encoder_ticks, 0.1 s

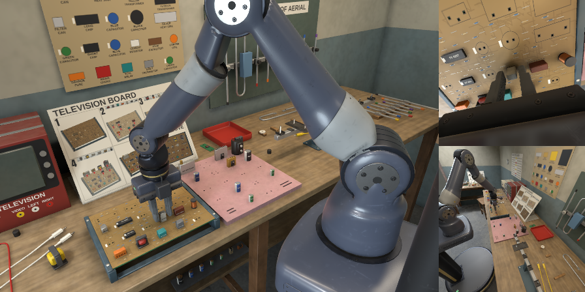R joints -22 47 89 0 43 39, 485 170 47, 0 -1 -100, -28 -96 0, 26. Torso joints 525. Base. Camera -31 540 564, 57 -67 -47, -78 -63 -4
1799,2585,3064,2043,2542,2489,26,525,0,0,2048

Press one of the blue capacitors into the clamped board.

1806,2544,3069,2044,2577,2482,26,525,0,0,2048
